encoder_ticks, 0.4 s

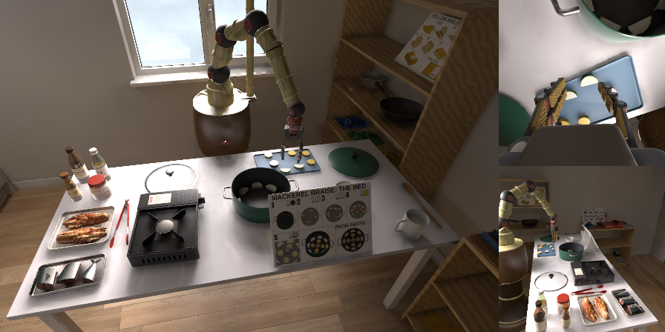R joints -35 22 34 90 -1 33 56, 495 319 128, 1 0 -100, -37 -93 0, 69. Torso joints 241. Base. Camera 1608 -87 1022, -76 13 -63, 17 99 -1
1655,2299,2435,3075,2042,2424,2691,69,241,0,0,2048

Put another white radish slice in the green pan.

1560,2340,2455,3058,2054,2380,2629,69,241,0,0,2048
